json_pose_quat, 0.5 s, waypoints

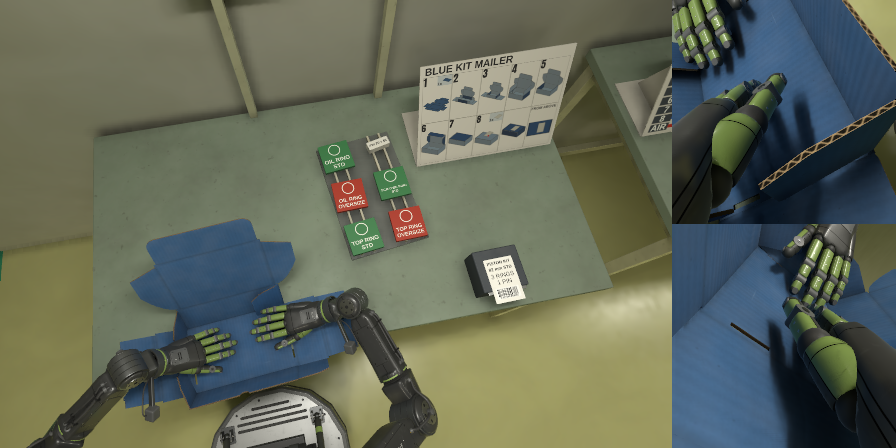R 389 -166 767, 0 37 -93, 0 93 37, 30, tips 55 104 74, 26 143 97, 5 154 102, -18 145 97, -40 123 85. L 356 86 805, 0 16 -99, -16 97 16, 30, tips 56 -104 75, 26 -143 97, 4 -155 100, -18 -144 97, -40 -122 85. Base. Camera 252 -264 1945, 33 -7 -94, -21 -98 0
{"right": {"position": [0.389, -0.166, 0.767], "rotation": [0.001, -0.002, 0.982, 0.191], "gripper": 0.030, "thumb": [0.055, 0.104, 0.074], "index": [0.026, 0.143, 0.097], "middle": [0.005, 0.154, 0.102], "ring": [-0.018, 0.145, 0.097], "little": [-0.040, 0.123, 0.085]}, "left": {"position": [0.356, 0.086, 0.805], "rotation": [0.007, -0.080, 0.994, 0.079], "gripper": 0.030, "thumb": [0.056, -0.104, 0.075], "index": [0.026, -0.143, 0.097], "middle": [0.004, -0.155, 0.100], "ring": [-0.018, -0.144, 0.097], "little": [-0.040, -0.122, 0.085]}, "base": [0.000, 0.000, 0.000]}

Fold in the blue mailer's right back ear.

{"right": {"position": [0.381, -0.168, 0.787], "rotation": [0.000, -0.002, 0.983, 0.185], "index": [0.026, 0.144, 0.097], "middle": [0.004, 0.153, 0.102], "ring": [-0.018, 0.146, 0.097]}, "left": {"position": [0.354, 0.094, 0.793], "rotation": [-0.006, -0.082, 0.989, 0.123], "gripper": 0.016, "thumb": [0.056, -0.104, 0.074], "index": [0.026, -0.143, 0.098], "middle": [0.003, -0.125, 0.124], "ring": [-0.018, -0.144, 0.098]}}
